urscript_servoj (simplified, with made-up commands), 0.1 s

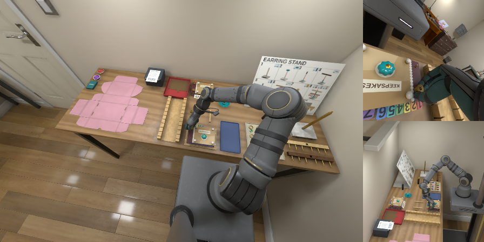R joints 27 55 53 105 -11 58 -113, 357 168 40, 0 0 -100, -77 64 0, 13, tips 12 26 104, 17 53 105, 3 50 105. Torso joints 552. Base. Head 9 60. Camera 6 170 708, 50 8 -86, 16 -99 0
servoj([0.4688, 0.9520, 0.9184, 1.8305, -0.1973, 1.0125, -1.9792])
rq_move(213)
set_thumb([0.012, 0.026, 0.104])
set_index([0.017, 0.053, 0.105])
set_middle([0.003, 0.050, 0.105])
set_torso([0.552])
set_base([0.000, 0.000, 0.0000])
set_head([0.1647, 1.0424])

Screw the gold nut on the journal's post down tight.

servoj([0.4536, 0.9605, 0.9183, 1.8103, -0.2140, 1.0482, -2.0046])
rq_move(255)
set_thumb([0.011, 0.027, 0.104])
set_index([0.017, 0.052, 0.105])
set_middle([0.003, 0.050, 0.104])
set_base([0.000, 0.000, 0.0001])
